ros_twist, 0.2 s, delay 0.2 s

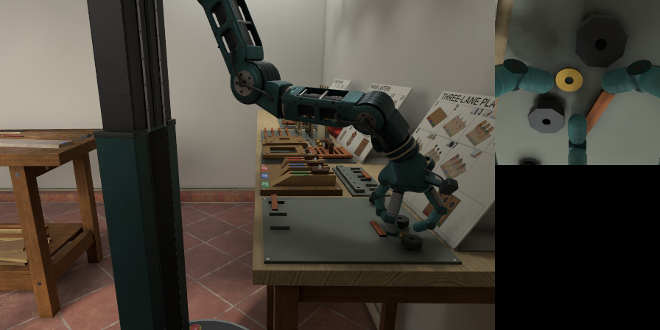R 514 -155 12, 0 0 -100, -100 -5 0, 47, tips 0 -32 136, 27 16 136, -28 16 136. Base. Camera 356 -823 321, -21 94 -26, 98 21 -1

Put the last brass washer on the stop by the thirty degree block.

twist: {linear: {x: 0.000, y: 0.000, z: -0.020}, angular: {x: 0.00, y: 0.00, z: 0.00}}
gripper: {position: 0.047}
thumb: {thumb_x: 0.000, thumb_y: 0.000, thumb_z: 0.000}
index: {index_x: 0.000, index_y: 0.000, index_z: 0.000}
middle: {middle_x: 0.000, middle_y: 0.000, middle_z: 0.000}
cmd_vel: {linear: {x: 0.000, y: 0.000}, angular: {z: 0.00}}
